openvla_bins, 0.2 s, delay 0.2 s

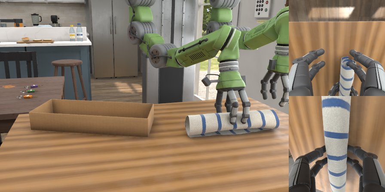R 276 72 832, 7 100 -2, -20 4 98, 45, tips 18 -30 146, 18 31 146, -18 30 146, -18 -30 147. L 453 9 899, 0 96 28, 22 27 -94, 64, tips 18 40 146, 18 -40 147, -18 -40 147, -18 40 146. Base. Camera 340, 0 -96 -28

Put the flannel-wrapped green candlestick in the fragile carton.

110 100 121 128 132 131 62 128 128 128 128 128 128 128 128 128 128 128 128 128 128 128 128 128 128 129 128 128 128 128 128 128 128 128 128 128 128 128 128 128 128
